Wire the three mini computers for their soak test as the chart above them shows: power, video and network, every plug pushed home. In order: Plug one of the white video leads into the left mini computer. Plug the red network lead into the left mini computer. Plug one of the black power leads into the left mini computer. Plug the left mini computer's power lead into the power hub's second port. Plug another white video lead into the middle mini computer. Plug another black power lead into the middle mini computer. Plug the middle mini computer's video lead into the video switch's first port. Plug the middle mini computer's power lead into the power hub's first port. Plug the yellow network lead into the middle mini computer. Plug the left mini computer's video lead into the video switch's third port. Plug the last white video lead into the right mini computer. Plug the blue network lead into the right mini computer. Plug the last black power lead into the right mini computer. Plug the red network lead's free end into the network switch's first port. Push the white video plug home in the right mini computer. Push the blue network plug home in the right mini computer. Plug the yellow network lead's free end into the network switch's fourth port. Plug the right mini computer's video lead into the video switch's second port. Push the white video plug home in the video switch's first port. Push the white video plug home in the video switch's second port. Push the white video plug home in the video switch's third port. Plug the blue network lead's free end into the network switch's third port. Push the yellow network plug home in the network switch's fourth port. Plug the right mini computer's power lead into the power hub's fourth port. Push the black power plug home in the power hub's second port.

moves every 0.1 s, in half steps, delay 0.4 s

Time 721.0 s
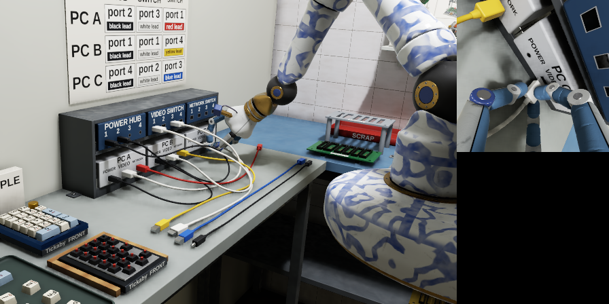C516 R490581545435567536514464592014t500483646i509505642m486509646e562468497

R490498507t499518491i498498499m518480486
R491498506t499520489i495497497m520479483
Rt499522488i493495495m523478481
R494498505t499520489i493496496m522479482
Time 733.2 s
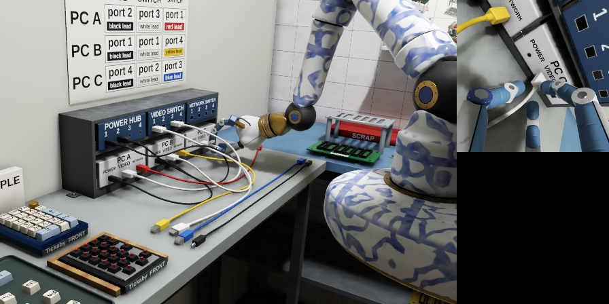C516 R494581542423545544523455586026t500479647i518510647m482510646e561474503

R550412480496530495500
R559412482494548491500m497502500
R566422482491556488500
R572436487490558490500
R573454493489560492500
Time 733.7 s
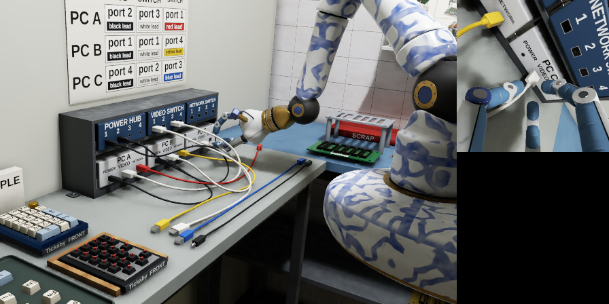C516 R498572540426546549528456585031t500476647i521512646m480512646e565463493

R574468495488562493500
R575484494488562493500
R578496493486560495500
R575512494485560496500
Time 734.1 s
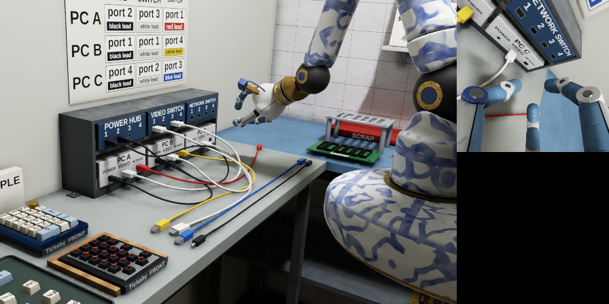C516 R513557538452554569556458572036t500474647i523513647m478513646e569448471

R569526495485562496500
R560540497485562496500
R551552499486560499500
R540564500486560502500
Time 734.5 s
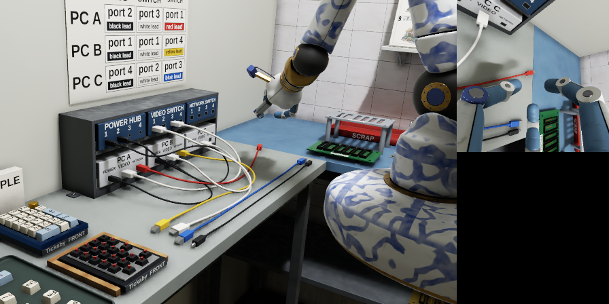C516 R527554537481561577577461550036t500474647i523513647m478513646e570445463

R527570500488556503500
R514566498488548503500
R505552496490536503500
R501530498496520502500
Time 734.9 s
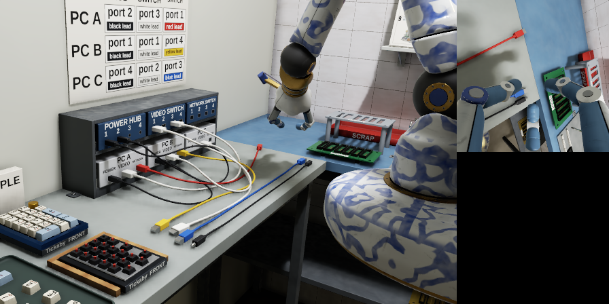C516 R541562536513569571592465517036t500474647i523513647m478513646e563448466

hold
hold
hold
R500500500
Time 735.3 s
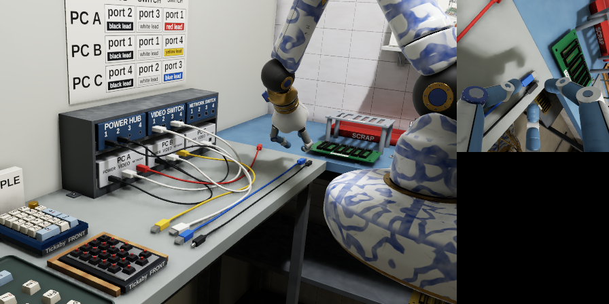C516 R545576535535575556593467486036t500474647i523513647m478513646e552457476

R500502500
R500510507
R498518513500502500500
R497524518
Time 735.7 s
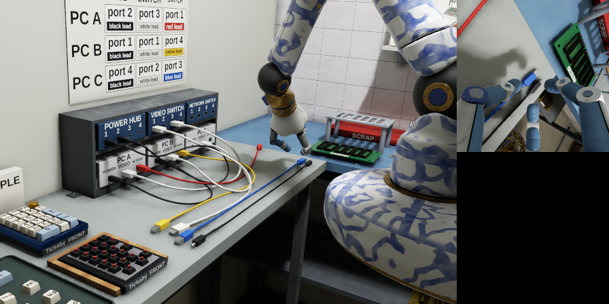C516 R545577535535575555593467485036t500474647i523513647m478513646e552458476

R495526516500502500500
R499524512
R501520506
R502516501
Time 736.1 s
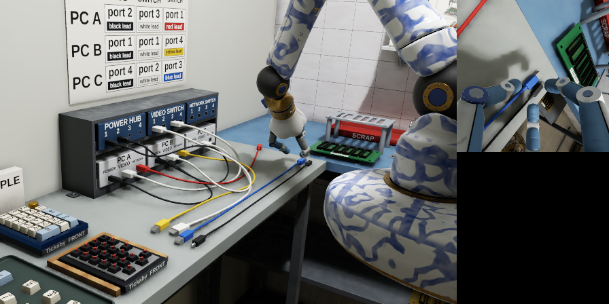C516 R545580538536575555593467484036t500474647i523513647m478513646e550460479

R497510500
R491506506
R486502509
R480500513
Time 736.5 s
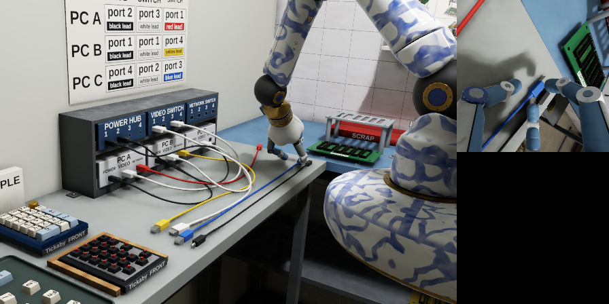C516 R545585539536575555593467484036t500474647i523513647m478513646e547464481

R480500513
R488500509
R498498503496500502500
R508490503484500511500
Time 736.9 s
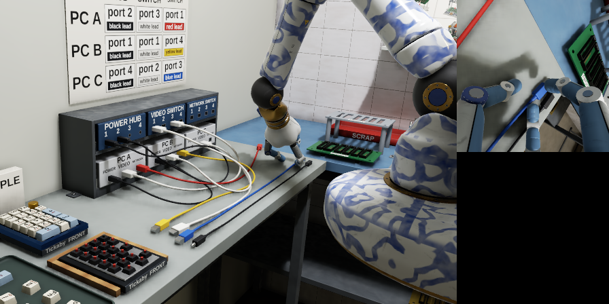C516 R542585541536575555593467484036t500474647i523513647m478513646e546465482

R514484505470500520500
R520482507461500525500
R522488507460500527500
R526494509458500529500
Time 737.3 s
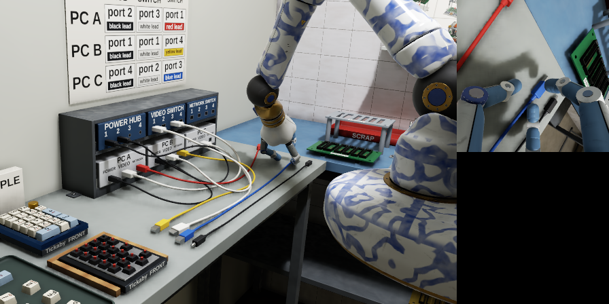C516 R540585542535577553593468485036t500474647i523513647m478513646e546466483

R526498509461500525500
R517498508474500518500
hold
hold
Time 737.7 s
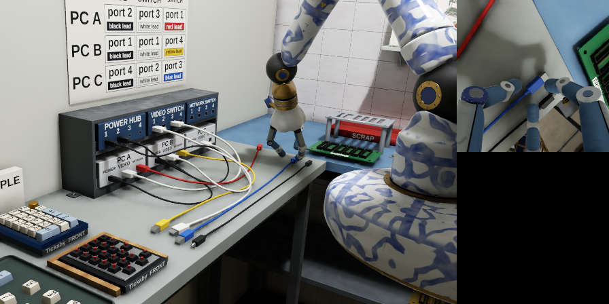C516 R544583543521593531598481491036t500474647i523513647m478513646e563460488

hold
R501508506499492502500
R499514512499484502500
R497516510500486500500
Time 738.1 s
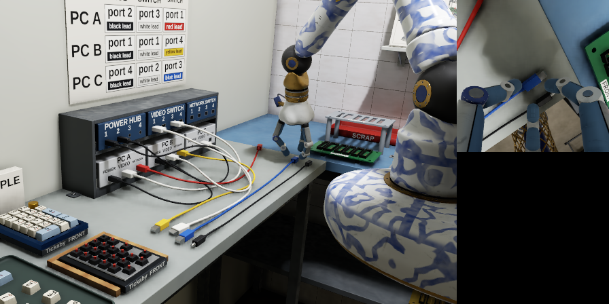C516 R546583544511598517599490494036t500474647i523513647m478513646e576460494

R499514504
R500512500
R501510498
R500508500
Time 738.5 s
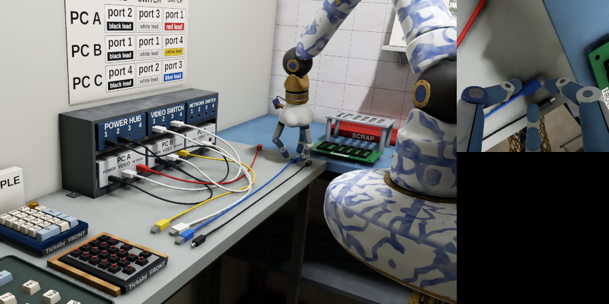C516 R546585545510598517600490500036t500474647i523513647m478513646e577461496

R500506500
Rt500499500
hold
Rt500502500i498498500m502499500
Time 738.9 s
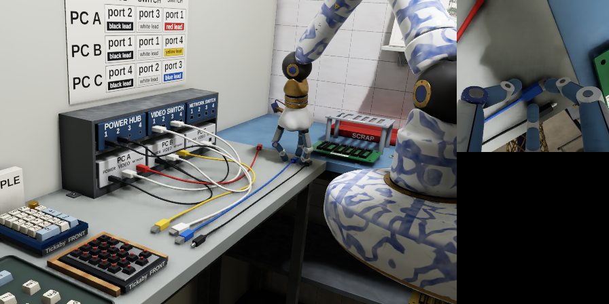C516 R546587545510598518599490502036t500475647i523513647m478513646e576462497

Rt500503501i496497500m503498501
hold
Rt500504501i495497500m504498501
Rt500505500i495497500m504497500
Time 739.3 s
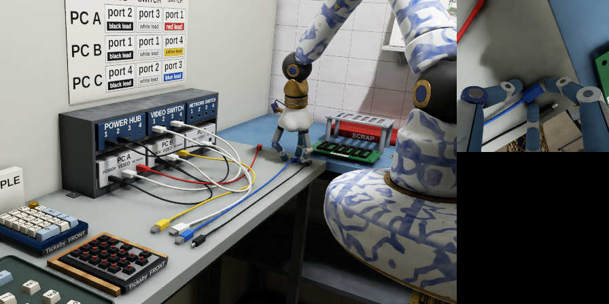C516 R546587545509598518600490502035t500475646i523513647m478513646e576462497

Rt500505500i495497500m505497500
Rt500505500i495497500m505497500
Rt500505500i499500499m504497500
Rt500499500m505497500
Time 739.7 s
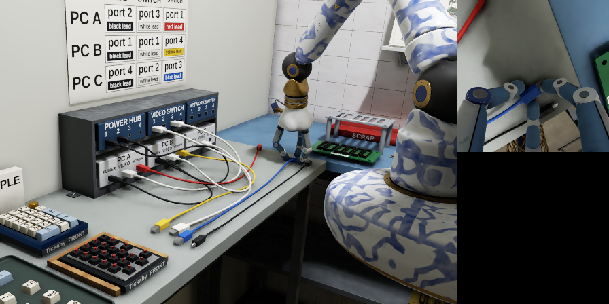C516 R546587545509598518600490502025t500481647i519511647m482511647e576462497

Rt500499500m503498500
Rt500503499i494496498m504497498
Rt500504499m502498498
hold
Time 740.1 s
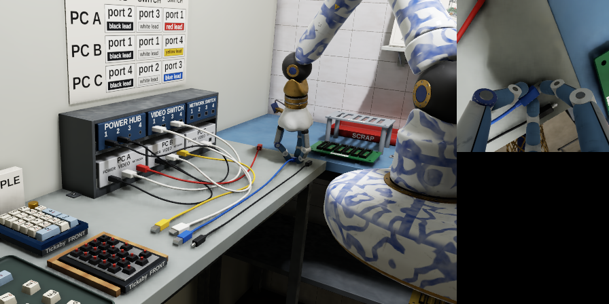C516 R546587545509598518599490502018t500485647i517510647m487508647e575463497

Ri495496498m503498498
hold
hold
R501500498513500492500
R500496497528500483500
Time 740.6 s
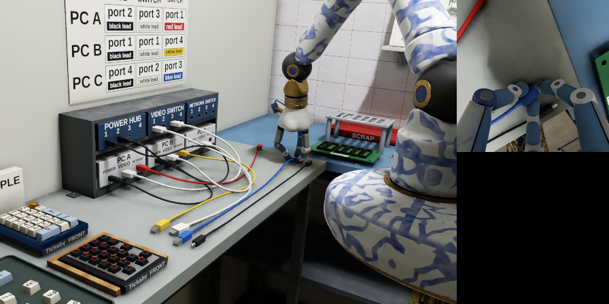C516 R546587545509598518599490502018t500485647i517510647m487508647e575463497

R495494494536500479500i497498499
R496496495537500481500i500500501
R496498495537500481500i501501501m502496498
R496498495538500479500
R494498495538500479500
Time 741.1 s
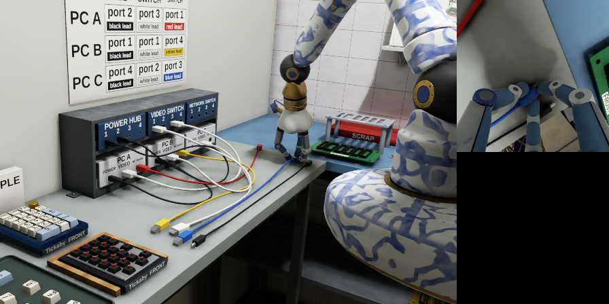C516 R546587545514595527599485501015t500485647i514507646m487509647e569461493

R494498495538500479500i498500499
R496500495538500479500
R496500495538500479500
R494500495538498479500
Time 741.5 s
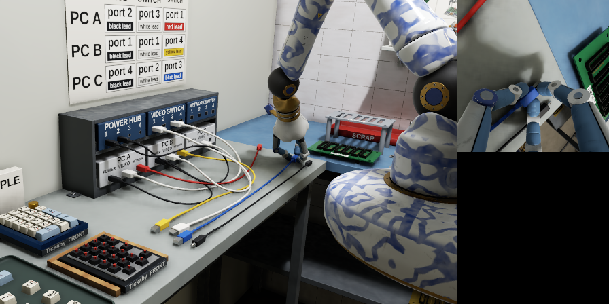C516 R546586545528581552595470494015t500485647i514508646m487508646e548464482

R495502496536498482500
R497502498524500488500
hold
hold
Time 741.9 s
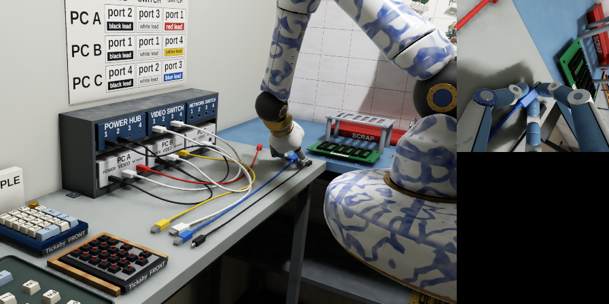C516 R546586544539560570590460485014t500485647i512508645m487508646e534473477

hold
hold
R500498500t500506497i496497498m505494497
Rt500509496i492495496m509492495
